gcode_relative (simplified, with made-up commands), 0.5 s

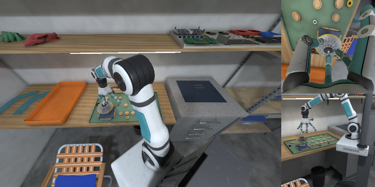R 578 48 199, 0 0 -100, -20 98 -1, 47, tips 0 -31 147, 105 -34 136, 19 26 146, -18 26 147, -108 -35 134. Base. Camera 8 139 781, 57 -42 -71, -59 -81 0

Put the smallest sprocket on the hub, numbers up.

G91 G1 X16.1 Y40.2 Z-10.1 A-0.3 B0.1 C0.5 S31.7
